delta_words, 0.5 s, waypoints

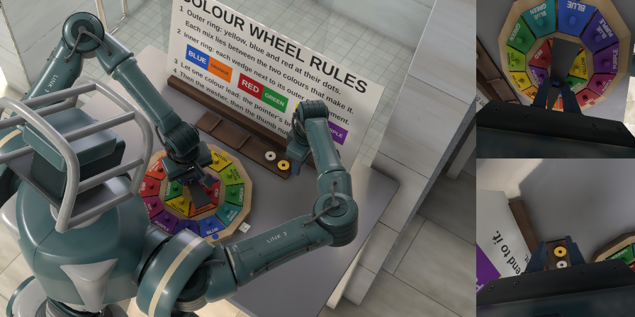R 210 1335 872, 0 100 0, -57 0 -82, 38. L -68 1312 810, 6 99 14, -90 11 -43, 25. Base. Camera 1401, 3 83 55, 100 -4 0

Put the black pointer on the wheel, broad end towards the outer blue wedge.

R right 0 L right 1 down 11 away 2 tipaway 0 close 10 B500500500
